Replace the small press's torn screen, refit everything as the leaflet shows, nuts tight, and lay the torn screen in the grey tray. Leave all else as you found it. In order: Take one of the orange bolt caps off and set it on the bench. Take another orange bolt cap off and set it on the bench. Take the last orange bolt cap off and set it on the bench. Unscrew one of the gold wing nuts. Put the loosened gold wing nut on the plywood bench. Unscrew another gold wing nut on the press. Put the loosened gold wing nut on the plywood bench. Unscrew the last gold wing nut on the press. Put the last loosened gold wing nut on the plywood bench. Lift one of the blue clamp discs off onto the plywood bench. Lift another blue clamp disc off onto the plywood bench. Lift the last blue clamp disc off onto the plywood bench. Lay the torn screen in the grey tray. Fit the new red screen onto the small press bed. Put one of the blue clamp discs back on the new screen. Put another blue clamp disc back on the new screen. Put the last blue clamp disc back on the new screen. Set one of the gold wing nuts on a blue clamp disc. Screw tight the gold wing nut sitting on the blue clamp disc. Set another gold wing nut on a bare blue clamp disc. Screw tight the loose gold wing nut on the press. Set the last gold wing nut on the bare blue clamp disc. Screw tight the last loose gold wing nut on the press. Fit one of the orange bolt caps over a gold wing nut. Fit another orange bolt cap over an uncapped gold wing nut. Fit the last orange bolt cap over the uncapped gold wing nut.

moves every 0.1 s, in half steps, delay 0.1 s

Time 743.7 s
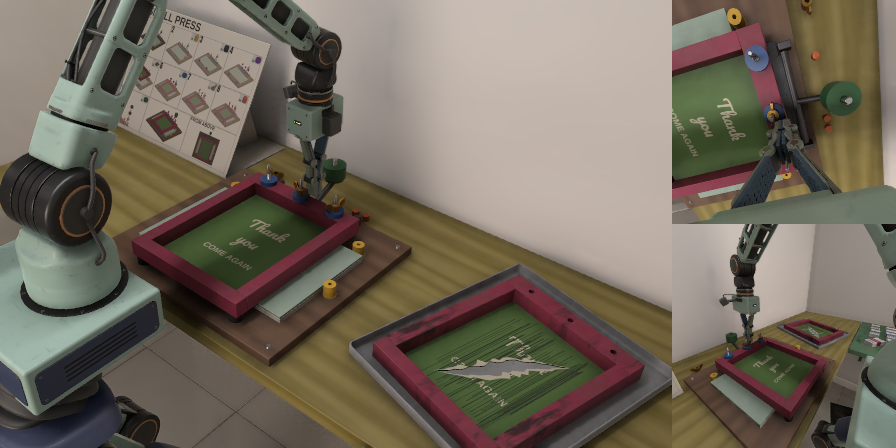C534 R492680548500600500563500578000e440558499

R503464503
R494462504500500500531
R473470510
R457486512
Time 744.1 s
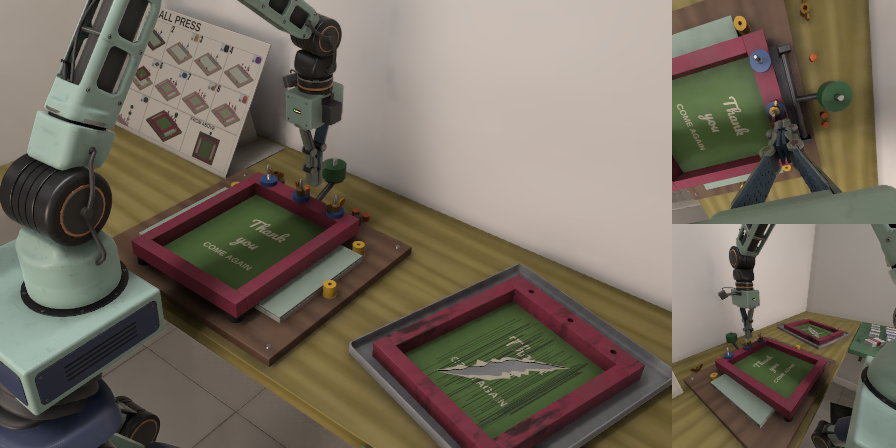C534 R492673548500600500563500578001e439556496

R467498509
hold
hold
hold
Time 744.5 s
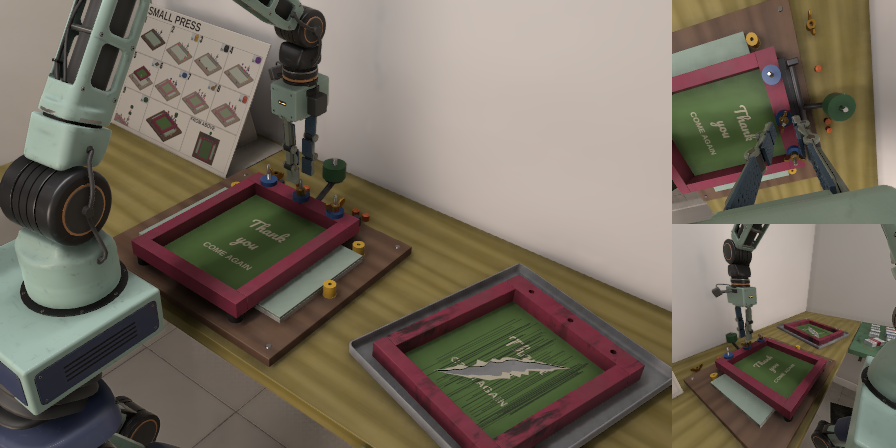C534 R486671550501600500563499578031e435554495

hold
R500500500500542500500
R500500500500586500500e481504519
R500500500499602502500
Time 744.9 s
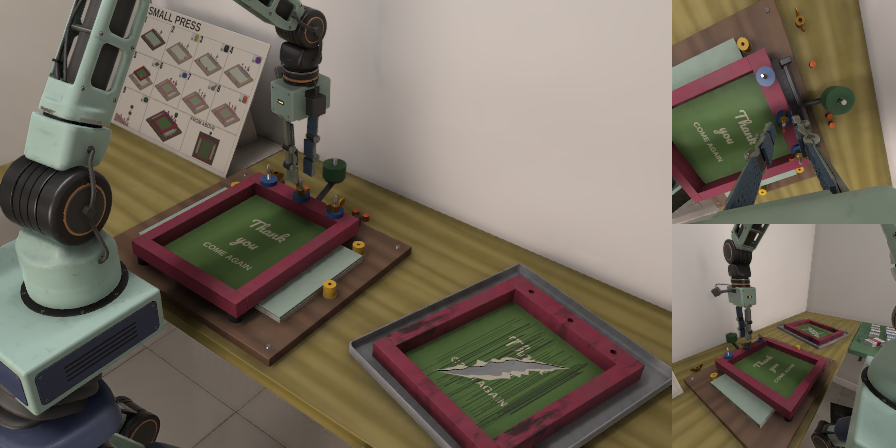C534 R486671550500600500578500563031e435554496

R499502502500598500500
R502512501500562500500
R500524500500522500500
R501536498
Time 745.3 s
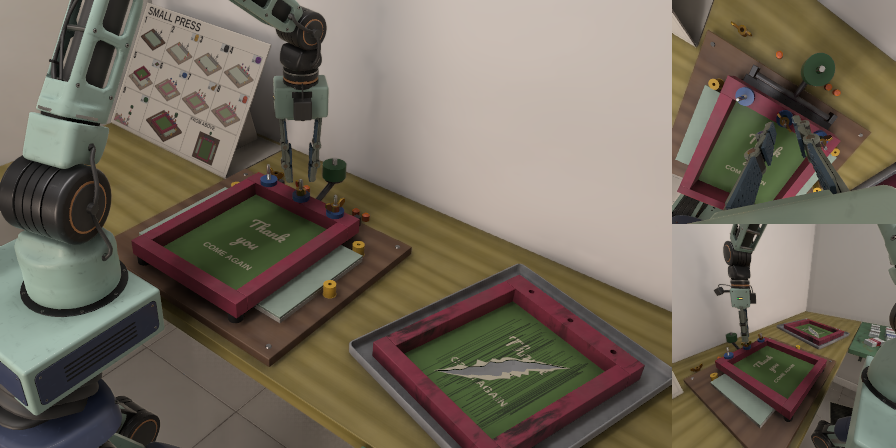C534 R486673550500600500599500511031e431556500

R500538500500502500500
R500528500
R500514500500500500478
R500504500500498500500
